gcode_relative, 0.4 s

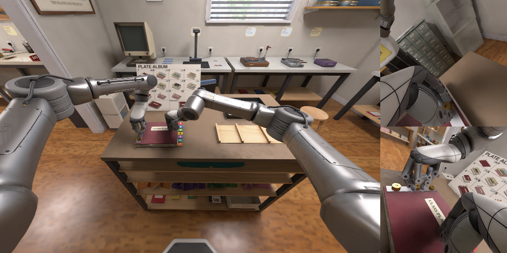R 634 108 43, 0 19 -98, 76 63 12, 0, tips 22 48 87, 18 54 135, 7 47 80, -11 44 72. L 629 261 51, -1 -2 -100, 99 -12 -1, 12, tips 16 -34 134, 25 -62 135, 6 -62 135, -12 -46 60. Base. Head 0 42. Camera 139 0 516, 74 0 -67, 0 -100 0

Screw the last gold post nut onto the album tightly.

T1 G91 G1 X0.0 Y0.4 Z0.0
T2 G91 G1 X-0.1 Y0.5 Z0.3 A0.1 B-0.5 C6.8 S12.1
T2 M100 (thumb) -0.1 11.3 3.1
T2 M100 (index) 1.2 -5.4 1.3
T2 M100 (middle) -0.4 -5.3 2.2
